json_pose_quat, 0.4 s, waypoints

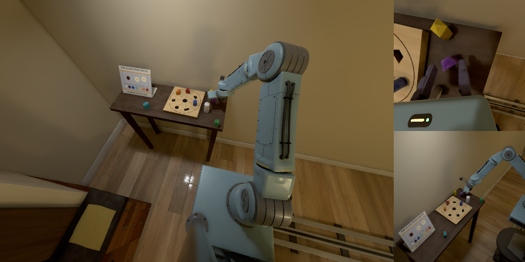R 654 209 56, 50 21 -84, 38 -92 0, 45. Camera 5 200 699, 48 11 -87, 23 -97 0
{"arm": {"position": [0.654, 0.209, 0.056], "rotation": [0.055, -0.942, -0.187, -0.274], "gripper": 0.045}}

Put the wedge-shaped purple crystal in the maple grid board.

{"arm": {"position": [0.658, 0.213, 0.033], "rotation": [0.055, -0.941, -0.187, -0.275]}}
